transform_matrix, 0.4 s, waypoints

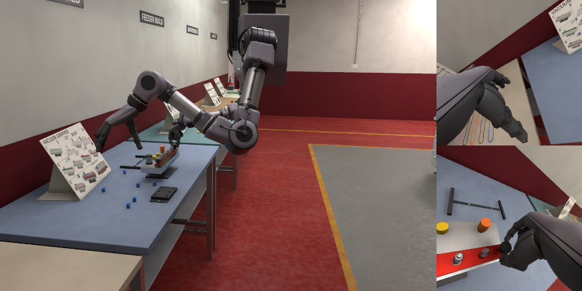R 354 -505 123, -1 0 -100, 57 -82 0, 16, tips 15 24 124, 22 68 125, 5 44 73, -11 41 65, -27 37 59. L 498 375 335, 0 0 -100, -100 0 0, 96, tips 15 12 123, 26 -105 124, 5 -106 125, -16 -106 122, -40 -102 103. Base. Camera 293 1498 615, -9 -97 -24, -100 9 1
right matrix: 0.821 0.571 -0.010 0.354 0.571 -0.821 -0.005 -0.505 -0.011 -0.002 -1.000 0.123; gripper: 0.016; thumb: 0.015 0.024 0.124; index: 0.022 0.068 0.125; middle: 0.005 0.044 0.073; ring: -0.011 0.041 0.065; little: -0.027 0.037 0.059
left matrix: 0.000 -1.000 -0.001 0.498 -1.000 0.000 -0.002 0.375 0.002 0.001 -1.000 0.335; gripper: 0.096; thumb: 0.015 0.012 0.123; index: 0.026 -0.105 0.124; middle: 0.005 -0.106 0.125; ring: -0.016 -0.106 0.122; little: -0.040 -0.102 0.103
base: 0.000 0.000 0.000

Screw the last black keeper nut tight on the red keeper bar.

right matrix: 0.124 0.992 -0.002 0.357 0.992 -0.124 0.000 -0.504 -0.001 -0.002 -1.000 0.123; gripper: 0.017; middle: 0.005 0.044 0.074; ring: -0.012 0.041 0.065
left matrix: 0.000 -1.000 0.000 0.498 -1.000 0.000 0.000 0.375 0.000 0.000 -1.000 0.336
